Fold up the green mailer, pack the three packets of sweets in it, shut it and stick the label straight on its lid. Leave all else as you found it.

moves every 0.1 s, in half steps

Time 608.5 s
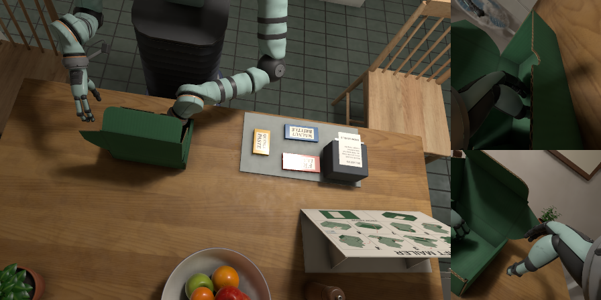C568 R434703354527592472490473404067t513500605i518579606m504580605e413715445 L480737345504598481588506547030t513482605i518440605m503440605e563700399

R484508485491524450500e494504536
R482508484491524450500e499504532
R483508482493524451500e502504530
R485508479493524451500e503502525
R487508475491524450500e504502519
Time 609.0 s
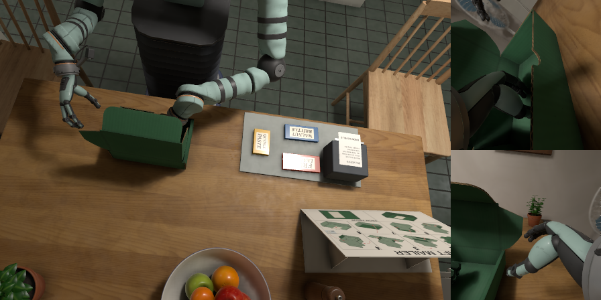C568 R430705349558568456457480412068t513499604i518579606m504580605e412715453 L480737345504598481588506547030t513482605i518440605m503440605e563699399

R488508474491524450500e505502515
R489506472491526450500e505502508 Lt510506500
R490506470493526451500e502502504
R505504465495518464500e500500488
R527500458e503498469 Lt509506501
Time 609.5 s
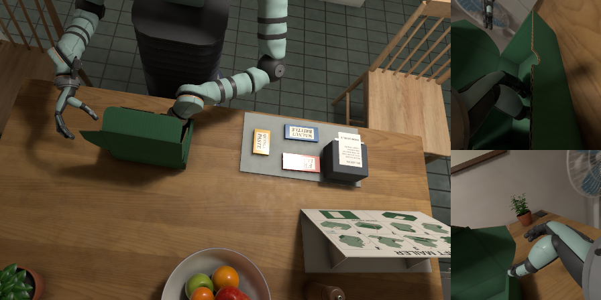C568 R428706340571535439434500425068t513499604i518579606m504580605e412716454 L480737345504598481588506547030t513482604i518440605m503440605e563700399

R540498466e511500467
R546496484500500500500e516502482
R534496495e511502493
R515498498e504500498
hold
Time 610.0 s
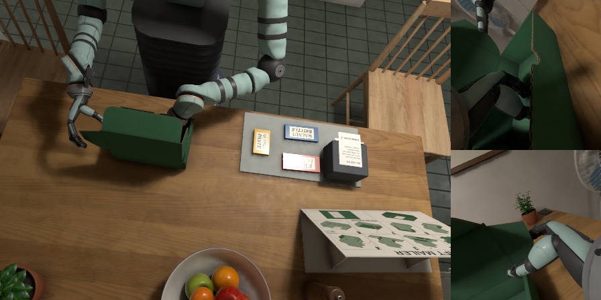C568 R437706335571534438434500425068t513499604i518579606m504580605e414716449 L480737345504598481588506547030t513482604i518440605m503440605e563700399

Lt508506501
hold
Lt508505501
hold
R499500502
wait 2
R500498500 Lt507505502
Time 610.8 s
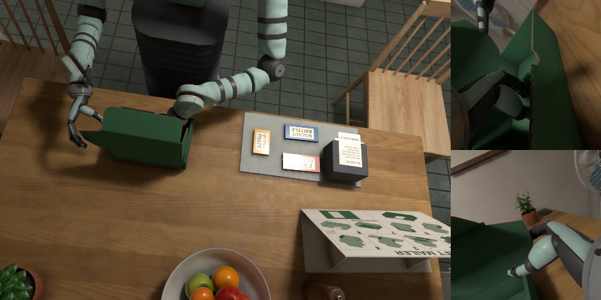C568 R437706335571534438434500425068t513499604i518579606m504580605e414716449 L480737345504598481588506547030t513482604i518440605m503440605e563700399

R503498514500502500500e494500513
R506498528500504500500e491500525
R509498531500506500500e497502531 Lt507505501
R511498531500508500500e506504532
R519500533500508500500e516504534
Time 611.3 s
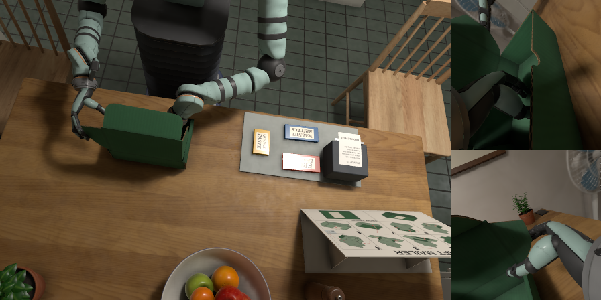C568 R438706341568534435430500428069t513499604i518580605m504580605e414716456 L480737346504598481588506547030t512482604i518440605m503440605e563700399

R526498533500508500500e525506535
R535498531500510500500e536506530 Lt507504501
R542498527500512500500m500498500e545506526
R550498518499512502500e552504519
R557498510500512500500i501497500m500497500e556502509
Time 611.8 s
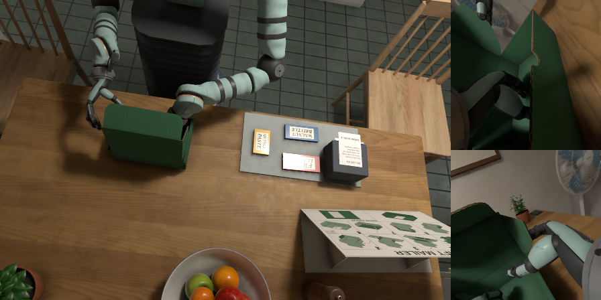C568 R447706349560534428423500436070t513499604i517582605m503581605e425717463 L480737346504598481588506547030t512482604i518440605m503440605e563700399

R559498500500512500500e556500497
R557498489500512500500e553500486
R554498478500512500500i500496500e547498475 Lt507504501
R550498470500510500500i500495501m500501500e540498463
R542498463500510500500e528496456
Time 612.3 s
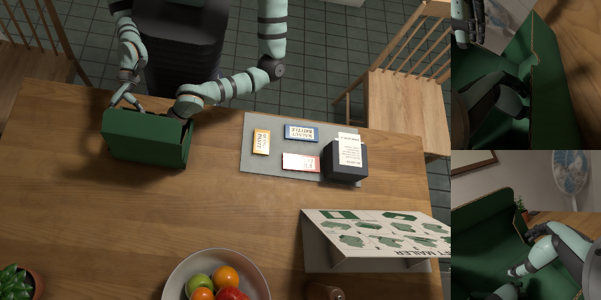C568 R461706345551534421416500446069t513499604i518581605m503579605e438717459 L480737346504598481588506547029t512482604i518440605m503440605e563700399

R533500459500510500500e518496452
R522498462500508500500e507496455
R512500470502506501500e497498460
R505500482502504501500e494498475
hold
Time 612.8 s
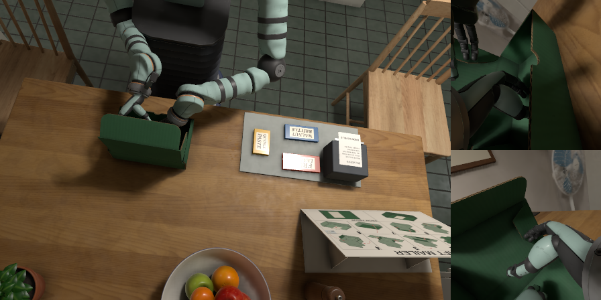C568 R466706337544534417412500453067t513499604i518577606m503580605e440716448 L480737346504598481588506547029t512481604i518440605m503440605e563700399

Ri501500500
Ri501501500
R501498503t500504500i500498500m500497500
R502498523t500506500i500496500m500495500e481504512
R504498545t500506500m500495500e465508525 L501512503t507508501i500496500m500496500
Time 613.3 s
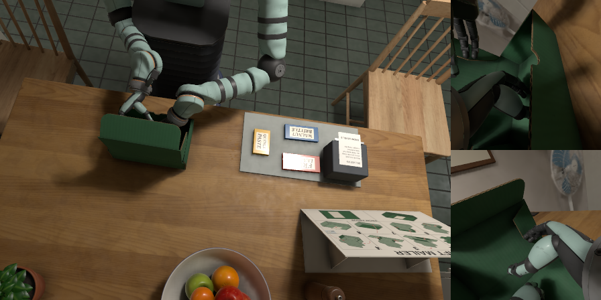C568 R467706341544534417412499452060t513503604i518574606m503576605e439717450 L480737346504598481588506547029t512481604i518439605m503439605e563700399

R499498561t500506500i500496500m500495500e470508545 L498476506501498503500t506516501i500491500m500491500
R491498567502498501500t500497500i500505500m500503500e472504556 L497434512504498505500t507524499i500486500m500486500
R479494553510488514500t500494500i500507500m500505500e442500525 L504402519511494505500t499519499i500484500m500484500
R467490534519476526500e406496484 L517398525521490501500t495500499i500496500m500496500
R460492522525472532500e399492465 L538420538524488499500t495498500i500496500m500496500
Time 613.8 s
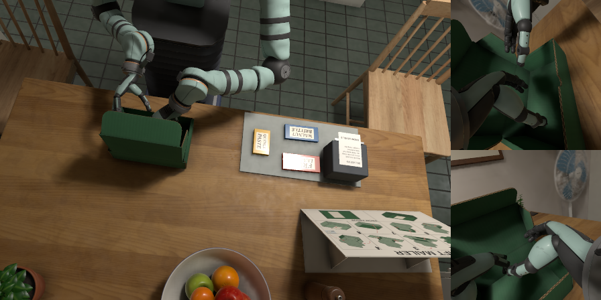C568 R461706354548548427419494442067t513500604i518579606m503579605e424717456 L483718351502600492585502552063t515500605i518424605m503424605e565695395

R459494517526472533500e420488466 L558448546526488500500t497501500i500495500m500495500
R462492516526470533500e435486471 L576470536528490501500
R464490515526470533500e445482470 L590484519528490501500
R464492515525470532500e452482467 L598492502526488500500
R462494512525470532500e454480464 L602496491526488500500
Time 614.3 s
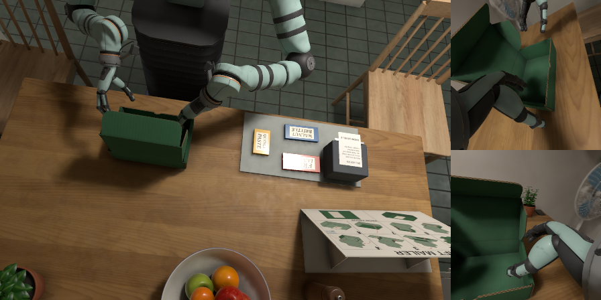C568 R450706359545578456441488420068t513499604i518580606m503579605e406713448 L506712357501599516579489560072t513503604i518418605m503419605e582690398

R461496509526472533500e459478460 L603498487522486499500
R461496509526472533500 L603498487513482499500
R462498512526472533500 L602500489502476497500
R462500512526472533500 L600500487496472495500e553488550
R463500510526472530500 L597500485492472495500e545492552
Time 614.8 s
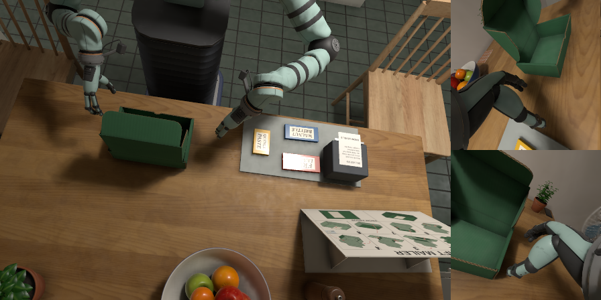C568 R439706362524596487469495405068t513499604i518580606m503579605e395707438 L534712353498598521565485574072t513503604i518418605m503419605e600683409

R462502507526472530500e465466459 L596502483492472495500e541490552
R462502504526470533500e456454458 L597504481492472495500e535488550
R464502505525474532500e462456462 L597506478492472495500e528490546
R478500505514484518500 L595506477492472495500e522494540
L595506477489472495500
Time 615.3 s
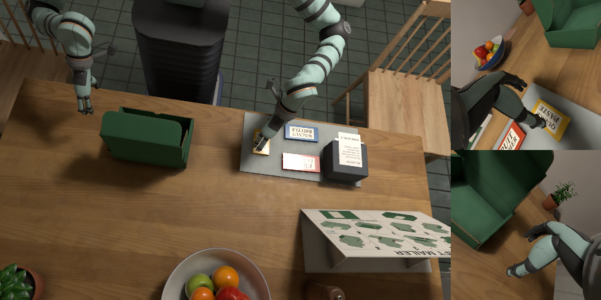C568 R430707363501600508489508401068t513499604i518580606m503579605e386698429 L561714346497599512542490590072t513503604i518418605m503419605e609680422

R499498502 L594508474489472495500
R499498502 L594508472492472495500
L595510470492472495500
L593510469490472494500e497510512
L591512468490472494500e492514505
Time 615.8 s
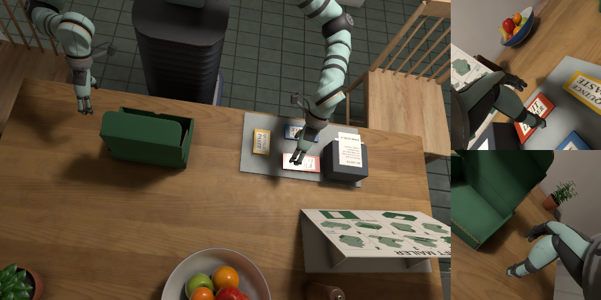C568 R430707363501600508489508401068t513499604i518580606m503579605e386698429 L587717337499600503517497599072t513503604i518418605m503419605e612680429

L586512469492474495500
L552506481493484496500
L515500495497494498500
hold
hold
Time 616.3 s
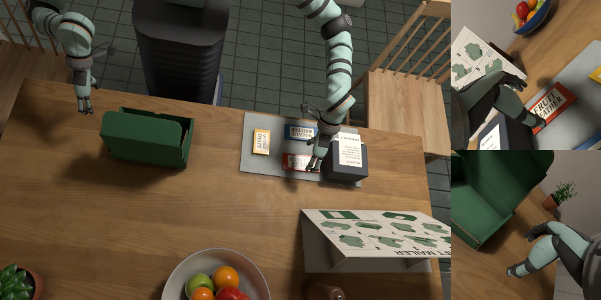C568 R430707363501600508489508401068t513499604i518580606m503579605e386698429 L597719334500600500507500600072t513503604i518418605m503419605e611681429

hold
hold
L499496502
R500498504 L498494503
hold
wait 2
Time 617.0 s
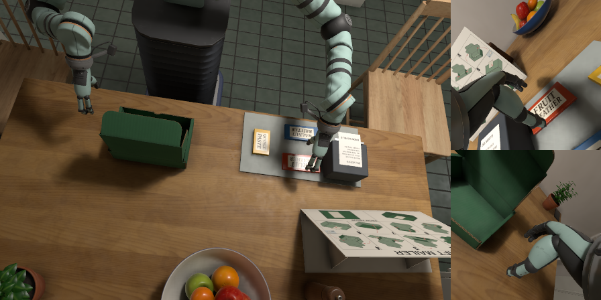C568 R430707364501600508489508401068t513499604i518580606m503579605e386698429 L596719334500600500507500600072t513503604i518418605m503419605e611681429

L498542499500498500500t500499500
L499584497500496500500t500494501i500504501m500502500
L498578499t500498500i500502500
L499552502t500496500i500502500
L498526503t500490500i500506500m500504500
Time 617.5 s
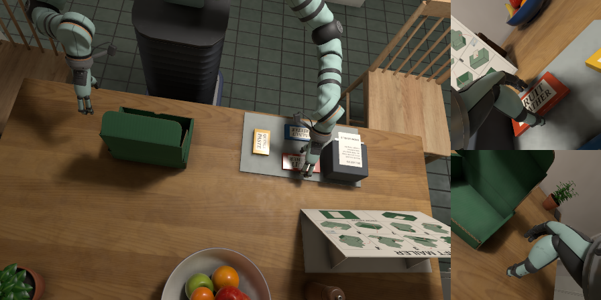C568 R430707364501600508489508401068t513499604i518580606m503579605e386698429 L597735333500600500505500600067t513500605i518421606m503420605e606688429

L498506503t499500500i500499500m500501500
Lt500493500i500505500m500504500
Lt500500499i500501500
Lt500498500i500503500m500505500
Lt500503500i500498500m500505500
Lt500494500i500503500m500502500
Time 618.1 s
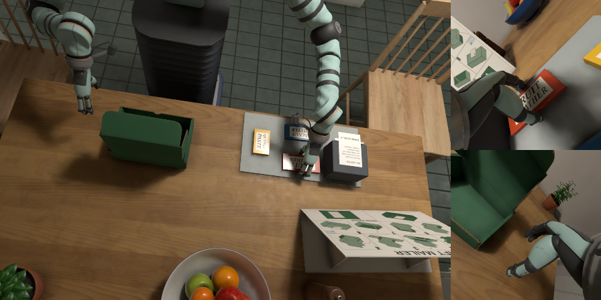C568 R430707364501600508489508401068t513499604i518580606m503579605e386698429 L596736333500600500505500600057t513495605i518425606m503426605e606688429

Lt501486499i500508500m500503500
Lt501479498i500512500m500505499
Lt501482498m500506499
Lt500481498i500513499m500509499
hold
hold
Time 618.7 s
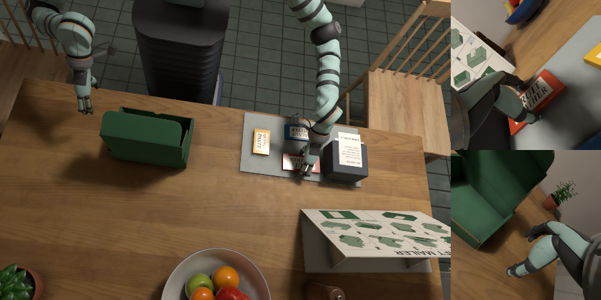C568 R430707364501600508489508401068t513499604i518580606m503579605e386698429 L596736333500600500505500600053t513492605i518427606m503427605e606688430

hold
L499470502t501483498i499510499m500507499
L499440502t501484498
L493412503t501485498i499509499
L488394504t501485499i500508500m501506499e524460492
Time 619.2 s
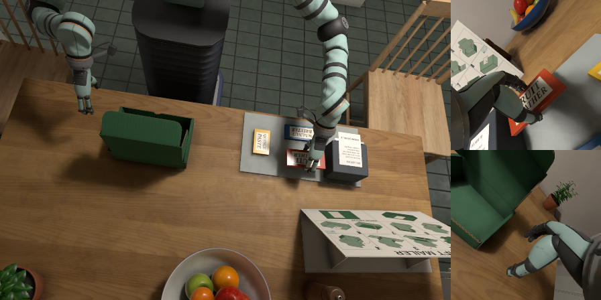C568 R430707364501600508489508401068t513499604i518580606m503579605e386698429 L596722333500600500505500600053t513493604i517427605m503427605e609684429

L481414507t501486499i500507500m501505499e517470492
L472448511t500488499i500506500
L460474515502502501500t500489499
L447490521m500505500
L431494527500502500500
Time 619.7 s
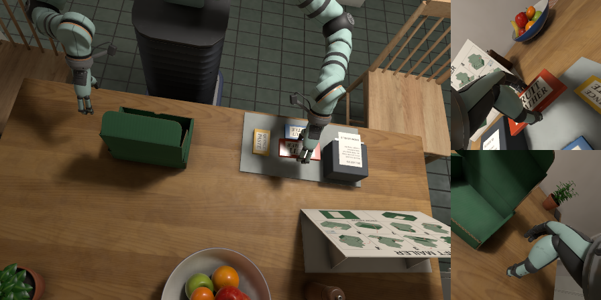C568 R430707364501600508489508401068t513499604i518580606m503579605e386698429 L585712337500600500506500600054t513493604i518427605m504427605e612679429

L415494534
L404494536e483524494
L396494538499502502500e476530485
L389496541e471530475
L385496541502502501500i500506500e461534464
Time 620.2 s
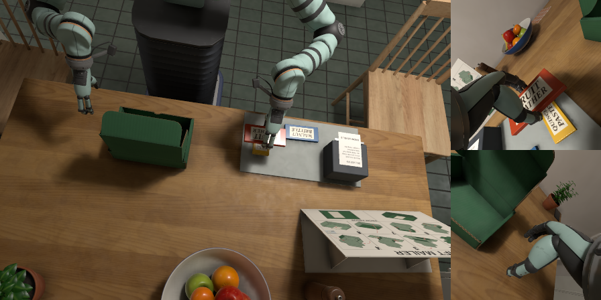C568 R430707364501600508489508401068t513499604i518580606m503579605e386698429 L557712347501600499507501600054t513493604i518427605m503427605e607686426

R499496502 L381496539e449538456
L379496537e437540451
L382496534e426542449
L385496529500502500500e418542451
L391496523
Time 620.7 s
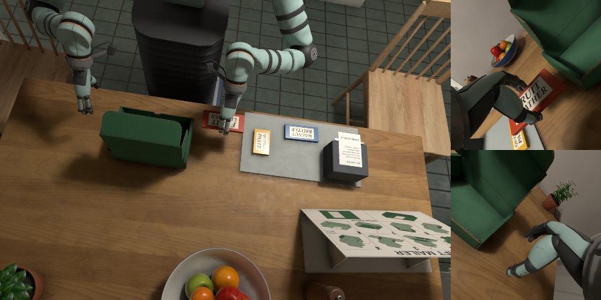C568 R430707364501600508489508401068t513499604i518580606m503579605e386698429 L524712356501600499508500600054t513493604i518427605m503427605e589697413

L395498517502502501500
L398502511
L400506505499502502500
L400510498499502502500
L401512492e420498469
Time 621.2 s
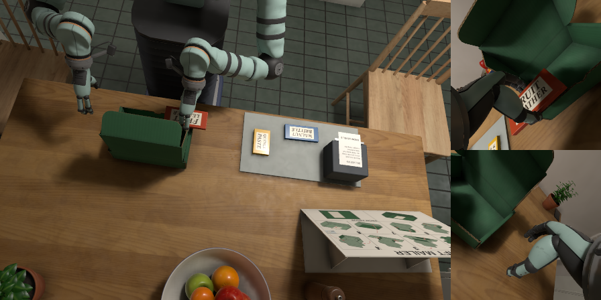C568 R430707364501600508489508401068t513499604i518580606m503579605e386698429 L496714357501600500509500600054t513493604i518427605m503427605e563704404

L399510481e423484461
L400510470501502503500e425476458
L419514463e442472461
L444524462499502502500e466472467
L473554469e494482480
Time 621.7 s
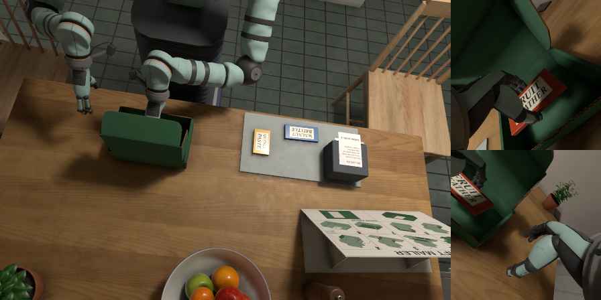C568 R430707364501600508489508401068t513499604i518580606m503579605e386698429 L473720348501600500510500599054t513493604i518427605m503427605e544698394

L494584480e513496494
L505578489e515502502
L507556497t501490499e511504505
L507532500
L504516500
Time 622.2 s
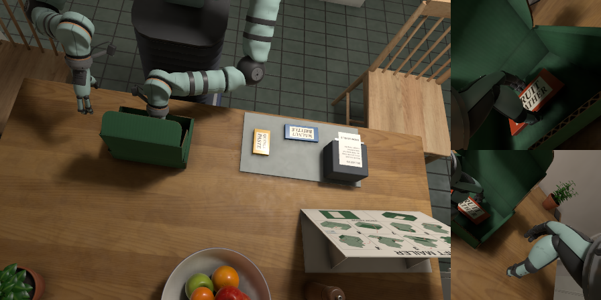C568 R430707364501600508489508401068t513499604i518580606m503579605e386698429 L473737346500600500511500599054t513493604i518427605m503427605e546698394

hold
Lt500493500i500504500m500503499
Lt500498500i500501500m500501500
Lt500501500i500499500m500499500
Lt500501500i500499500m500499500
Lt500501500i500498500m500498500
